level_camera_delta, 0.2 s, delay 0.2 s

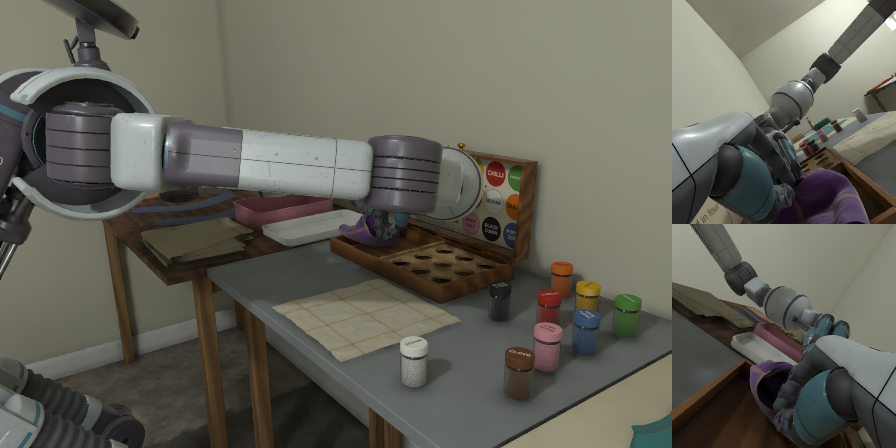R 112 440 1404, -28 90 35, -55 -45 70, 0, tips 21 53 151, 29 70 154, 6 66 153. L 77 396 1465, 34 74 -58, -38 68 63, 0, tips 23 -54 150, 30 -71 154, 7 -66 152. Base. Camera 497, -1 28 96, 100 4 0

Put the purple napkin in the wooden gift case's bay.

R508511487498500499500t504524489i500481492m501494497 L509503487t502479490i499519492m499504498 B500500500
